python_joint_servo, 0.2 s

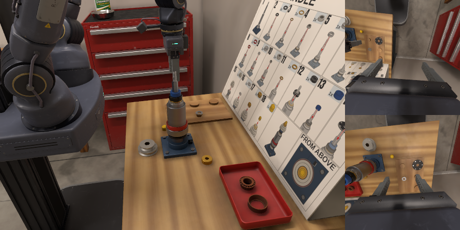R joints -14 32 12 102 -29 60 43, 432 -76 178, 0 0 -100, 1 100 0, 72. L joints -14 17 3 83 -20 86 20, 452 185 342, 0 0 -100, 0 100 0, 110. Torso joints 503. Base. Camera 337 -831 481, 9 85 -52, 99 -14 -5
right.servo_j([-0.252, 0.555, 0.212, 1.772, -0.501, 1.044, 0.751])
right.gripper.move(0.072)
left.servo_j([-0.248, 0.299, 0.053, 1.451, -0.351, 1.504, 0.343])
left.gripper.move(0.110)
torso.move(0.503)
base.move(0.000, 0.000, 0.000)

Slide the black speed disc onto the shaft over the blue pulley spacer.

right.servo_j([-0.305, 0.685, 0.186, 1.758, -0.541, 0.943, 0.840])
